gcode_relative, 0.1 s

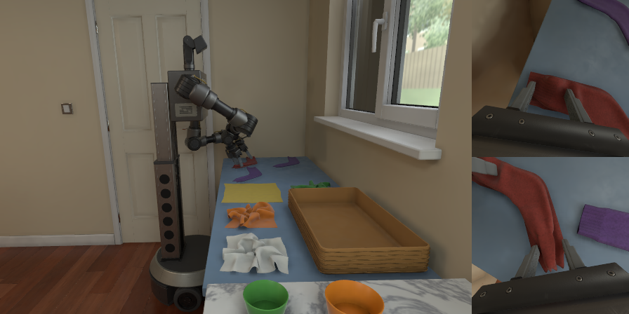R 329 116 824, 34 26 -90, 62 -79 0, 46. L 419 336 824, 56 6 -82, 10 -100 0, 58. Base. Camera 303 -1753 1299, 0 98 -22, 100 -1 -2

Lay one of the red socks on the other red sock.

T1 G91 G1 X0.4 Y0.1 Z11.4
T2 G91 G1 X0.2 Y0.0 Z11.0
